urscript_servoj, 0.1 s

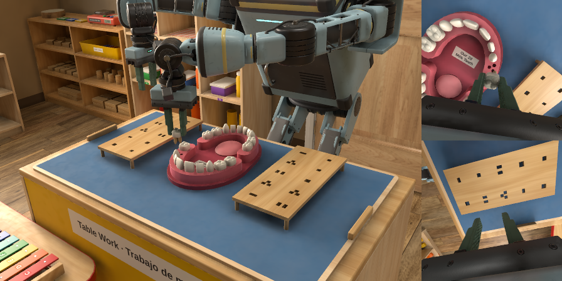R joints 137 58 -105 113 -82 86 -37, 474 -293 181, 0 0 -100, 100 0 0, 40. L joints 118 -10 -91 47 89 -88 -102, 588 -74 120, 0 0 -100, 36 -93 0, 26. Torso joints 362. Base. Camera 1343 658 586, -70 -57 -43, -62 79 -5
servoj([2.3970, 1.0192, -1.8273, 1.9696, -1.4331, 1.5081, -0.6486]) # right
rq_move(163) # right
servoj([2.0594, -0.1695, -1.5849, 0.8208, 1.5461, -1.5412, -1.7799]) # left
rq_move(195) # left
set_torso([0.362])
set_base([0.000, 0.000, 0.0000])

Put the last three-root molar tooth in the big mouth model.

servoj([2.3968, 1.0173, -1.8277, 1.9696, -1.4338, 1.5086, -0.6452]) # right
servoj([2.0522, -0.1636, -1.5859, 0.8284, 1.5408, -1.5315, -1.7769]) # left
rq_move(214) # left
set_base([0.000, 0.000, -0.0001])
